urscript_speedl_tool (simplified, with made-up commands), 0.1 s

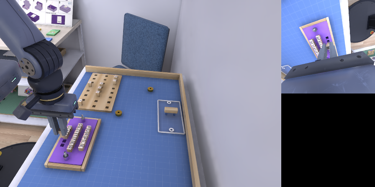R -206 435 391, 0 100 0, -100 0 8, 12. Base. Camera 518, 3 60 80, 100 -5 0

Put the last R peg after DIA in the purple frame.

speedl(in_tool([0.004, 0.002, 0.057, 0.00, 0.00, 0.00]), a=5)
rq_move(255)
set_base([0.000, 0.000, 0.00])
